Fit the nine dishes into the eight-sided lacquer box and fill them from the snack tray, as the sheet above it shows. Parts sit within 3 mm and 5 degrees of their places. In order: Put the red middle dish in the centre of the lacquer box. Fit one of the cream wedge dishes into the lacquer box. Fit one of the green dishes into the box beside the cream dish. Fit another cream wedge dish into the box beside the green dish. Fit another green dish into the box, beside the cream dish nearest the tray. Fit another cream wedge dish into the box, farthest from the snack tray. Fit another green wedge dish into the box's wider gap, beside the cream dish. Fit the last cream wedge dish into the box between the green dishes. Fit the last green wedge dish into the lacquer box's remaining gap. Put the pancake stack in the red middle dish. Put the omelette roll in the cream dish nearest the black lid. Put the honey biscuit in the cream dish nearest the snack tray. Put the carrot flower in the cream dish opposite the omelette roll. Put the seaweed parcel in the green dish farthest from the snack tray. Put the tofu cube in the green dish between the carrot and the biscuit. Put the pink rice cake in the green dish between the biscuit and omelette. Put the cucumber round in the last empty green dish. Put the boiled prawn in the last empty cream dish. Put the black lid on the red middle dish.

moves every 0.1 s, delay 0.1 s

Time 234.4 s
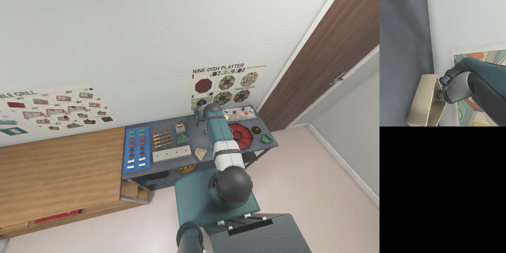C555 R527741446540582542436492576001t515538624i521554626m504554626e532626354

Rt502515494i499490495m500496497
Rt503526488i498485492m500492495
R500497500t503528486i498483491m501491495
R500491500t504527487i500481491m501490495
R500490500500499499500
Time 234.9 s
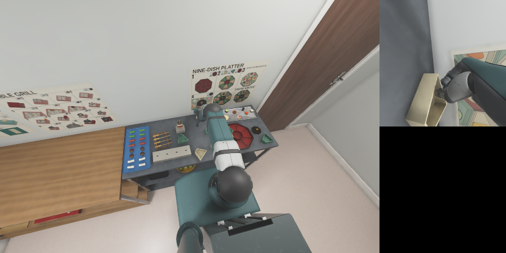C555 R527741446540582542436492576000t515541623i519553625m504553625e532626354

R500493500
hold
hold
R501500500
hold
hold
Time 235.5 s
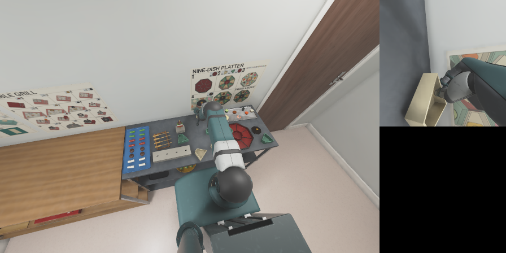C555 R528738446540581542435493576000t515541624i520552625m504552625e532623354

R501500500
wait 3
R500492499
R500483499
R502474499
R508470498499501500500
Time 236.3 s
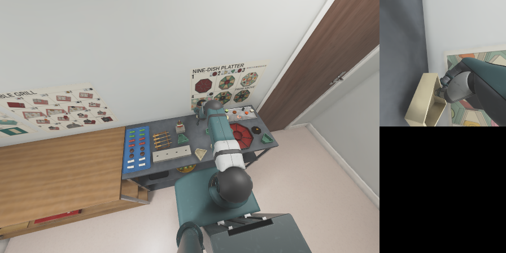C555 R528734446540581542435493576000t515541624i520552625m504552625e532617354

R527475491499505500500t502526488
R546486482500508500500
R558495477500509500500
R563499476500510499500
R564501476500510499500
